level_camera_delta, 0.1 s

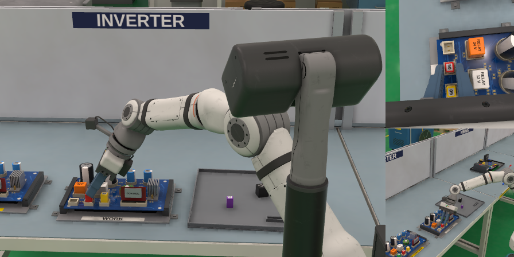R -241 711 1341, -54 84 2, 5 1 100, 18. Camera 1578, 0 38 92, 100 0 0

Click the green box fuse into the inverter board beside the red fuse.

R526475503500504500500
